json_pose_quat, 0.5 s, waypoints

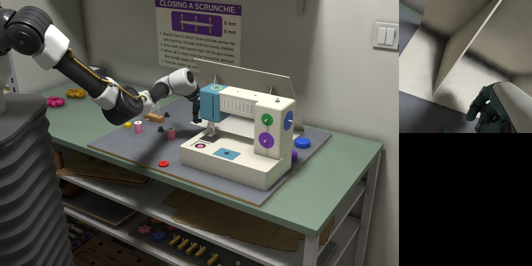R 480 -589 868, 0 0 -100, 65 -76 0, 15, tips 18 26 106, 18 68 107, 7 44 74, -10 40 66, -21 39 60. Base. Camera -1115 -733 1570, 90 9 -42, 9 -100 -2
{"arm": {"position": [0.480, -0.589, 0.868], "rotation": [0.001, 0.939, 0.345, -0.001], "gripper": 0.015, "thumb": [0.018, 0.026, 0.106], "index": [0.018, 0.068, 0.107], "middle": [0.007, 0.044, 0.074], "ring": [-0.010, 0.040, 0.066], "little": [-0.021, 0.039, 0.060]}, "base": [0.000, 0.000, 0.000]}

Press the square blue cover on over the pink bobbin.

{"arm": {"position": [0.464, -0.594, 0.836], "rotation": [-0.001, 0.937, 0.349, 0.002], "thumb": [0.017, 0.026, 0.106], "index": [0.017, 0.068, 0.108], "middle": [0.007, 0.044, 0.073]}}
